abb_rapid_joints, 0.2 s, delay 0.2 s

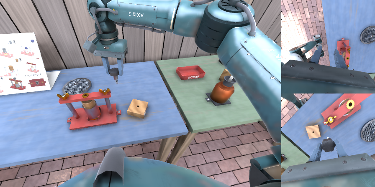R joints 104 4 -96 64 -75 93 -98, 520 13 1053, -1 -1 -100, 39 92 -1, 43. L joints 120 69 -86 116 -64 114 -57, 340 307 1156, -1 0 -100, 94 -34 -1, 40. Torso joints 396. Base. Camera 109 -15 1327, 70 -13 -71, -18 -98 0
T_ROB_R: MoveAbsJ [104.4,4.2,-96.2,63.8,-74.7,92.6,-98.2], vmax, fine, tool0;
T_ROB_R: g_MoveTo 42.5;
T_ROB_L: MoveAbsJ [120.3,69.0,-86.3,115.5,-64.1,113.6,-57.4], vmax, fine, tool0;
T_ROB_L: g_MoveTo 39.9;
Set_torso [396.2];
Set_base [0.0,0.0,0.0];

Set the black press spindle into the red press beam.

T_ROB_R: MoveAbsJ [105.1,-9.6,-92.2,51.9,-75.9,96.0,-131.0], vmax, fine, tool0;
T_ROB_R: g_MoveTo 32.6;
Set_base [0.0,-0.1,0.0];
